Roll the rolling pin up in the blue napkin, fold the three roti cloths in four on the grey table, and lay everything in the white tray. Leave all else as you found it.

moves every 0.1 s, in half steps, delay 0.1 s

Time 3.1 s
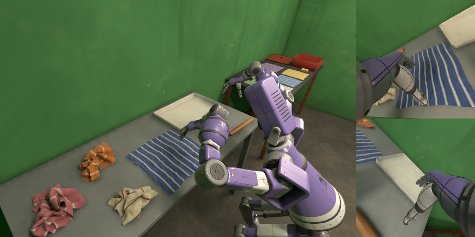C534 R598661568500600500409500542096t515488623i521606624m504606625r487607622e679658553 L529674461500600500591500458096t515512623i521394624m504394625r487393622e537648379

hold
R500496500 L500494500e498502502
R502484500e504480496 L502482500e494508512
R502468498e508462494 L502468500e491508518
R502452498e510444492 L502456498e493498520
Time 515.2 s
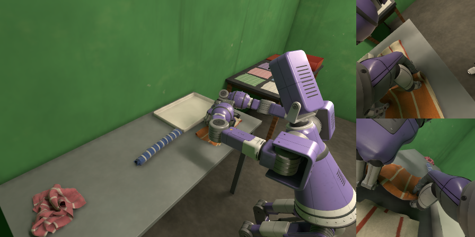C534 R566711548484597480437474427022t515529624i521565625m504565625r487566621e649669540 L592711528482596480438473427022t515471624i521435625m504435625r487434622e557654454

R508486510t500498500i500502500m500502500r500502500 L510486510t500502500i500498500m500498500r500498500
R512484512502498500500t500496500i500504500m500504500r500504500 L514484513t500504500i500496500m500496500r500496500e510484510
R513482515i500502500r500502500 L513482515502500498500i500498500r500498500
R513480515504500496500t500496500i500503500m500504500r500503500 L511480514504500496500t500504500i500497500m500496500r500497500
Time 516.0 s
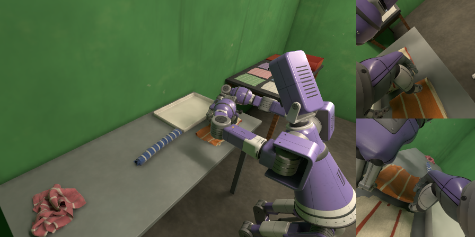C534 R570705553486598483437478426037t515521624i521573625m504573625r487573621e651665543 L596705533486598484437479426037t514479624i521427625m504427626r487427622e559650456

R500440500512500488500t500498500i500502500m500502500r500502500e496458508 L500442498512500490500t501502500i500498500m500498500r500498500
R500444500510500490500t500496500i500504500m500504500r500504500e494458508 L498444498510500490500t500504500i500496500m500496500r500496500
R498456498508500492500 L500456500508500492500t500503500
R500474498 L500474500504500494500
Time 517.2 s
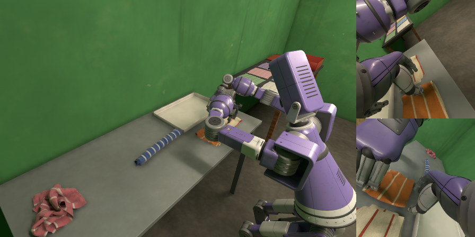C534 R570686553496600495430494429049t515515624i521578625m504579625r487579621e652654545 L593686529497600497442496419049t515485624i521421625m504421626r487421622e550646447

R495452480500532500500m501500500 L439452430508470492500t500499500i500502500
R495454480502534500500t500505500i500497500m500499500r500499500 L435456427508468494500t500496500m500502500r500501500
R493464480502532500500t500501500i500499500m500499500r500499500 L437464427506468496500t500499500m500501500r500501500
R493470478500530500500t500505500i500497500m500498500 L435472427504468496500r500501500
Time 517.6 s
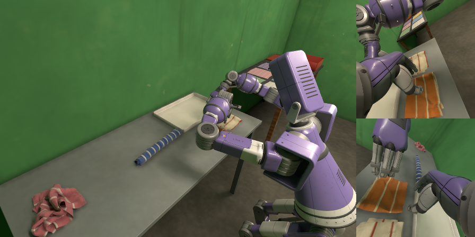C534 R570677549495600497417495444047t515516624i521578625m504578625r487579621e657651547 L582677516501600504458504409046t515484624i521423625m504422626r487421622e538642427

R493476476500530500500t500499500i501500500r500499500 L433476427504466498500m500501500r500501500e476486401
R495480476500532502500i501500500 L433480429502466498500i500501500e484484405
R495480476500532502500t500499500i500501500r500499500 L433480429502468498500i500500501r500501500
R495480476500532502500i499500500 L431480429502468498500t500495500i500502500m500502500
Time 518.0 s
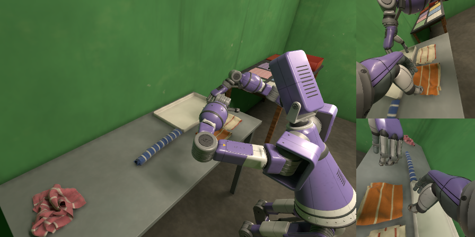C534 R568672544494600499406494467044t515517624i522576625m504576625r487577622e661649548 L567672500501600508484508402045t515483624i521423625m504424626r487423622e533640407

R493480474500532502500r500499500 L429480429504466500500t500499500i500501500m500501500r500501500
R493482472500532502500i500499500m500499500 L427482429504466500500
R493482472500530504500m499500500r500499500e506482502 L427484431502466500500t500501500i500501500r500501500
R493484472500530504500t500505500i500497500m500499500 L427486433502466500500e515496419
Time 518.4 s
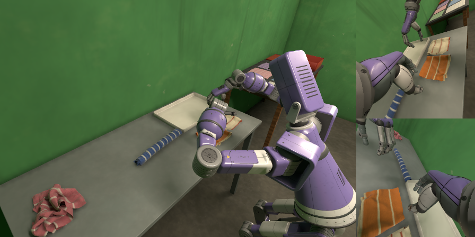C534 R567668538493600501401493488043t515518624i521576625m504576625r487577622e663647548 L552668485500599511507511401042t515482624i521424625m504425626r487423622e533640387

R495486472500532504500t500501500i500499500r500499500 L425486433502464500500r500501500e519492419
R493486468500532504500 L423484433504464502500
R493488468500530504500m500499500 L423488433502466502500t500499500m500501500
R493490468500530504500 L421490433502466502500
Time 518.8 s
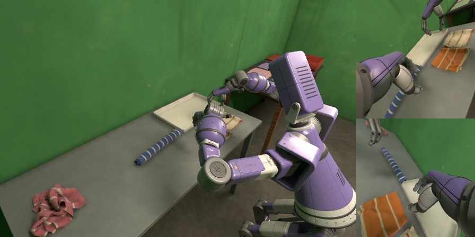C534 R565665532490599503401490510041t515519624i521574625m504575625r488576622e663644548 L537665471496599513531514406042t515482624i521425625m504425626r487424622e537639371

R495492468502530506500 L421492435502464502500
R493492466502530506500 L421494435502464502500
R493494466500530506500t500501500i500499500r500499500 L419494435502464502500r500501500
R493496468500528506500i500499500 L422494439502466502500
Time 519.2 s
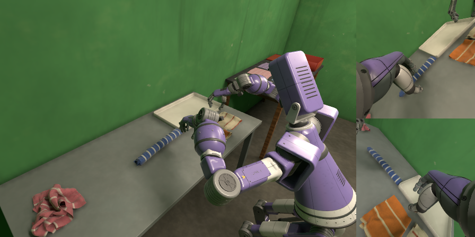C534 R564663526487599506406486531041t515519624i521575625m504575625r488576622e659642548 L521663457492599513553515417041t515481624i521425625m504426625r487424622e543641360

R495498472500526506500i500499500 L432498447502470502500
R495498478500520504500i500501500 L450500460500478502500e513498480
R497500486500512502500i500501500 L469500475500486502500e508496490
L484498489e504498494
